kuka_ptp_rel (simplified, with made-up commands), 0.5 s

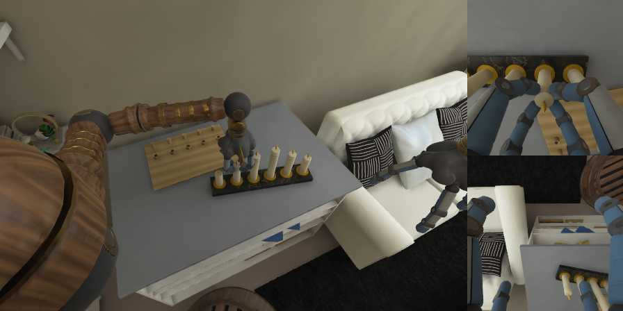R joints 68 98 -93 120 95 -83 -38, 583 -340 279, 2 -1 -100, 0 100 -1, 195, tips 0 -110 179, 109 0 179, 0 109 179, -109 0 179. L joints 55 71 -94 119 72 -96 51, 578 207 142, 0 0 -100, -97 23 0, 27, tips 0 23 178, 24 0 178, 0 -24 178, -22 0 179. Torso joints 386. Base. Head 22 50. Camera 108 28 805, 59 24 -77, 37 -93 0

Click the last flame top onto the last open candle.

L: PTP_REL {A1 -0.32, A2 1.12, A3 2.32, A4 0.85, A5 2.15, A6 -1.64, A7 0.65}
L: GRIP(47.8)
L: SET_thumb({thumb_x 0.0, thumb_y 13.4, thumb_z 1.2})
L: SET_index({index_x 13.5, index_y 0.0, index_z 1.0})
L: SET_middle({middle_x 0.0, middle_y -14.6, middle_z 1.1})
L: SET_ring({ring_x -14.6, ring_y 0.0, ring_z 0.9})
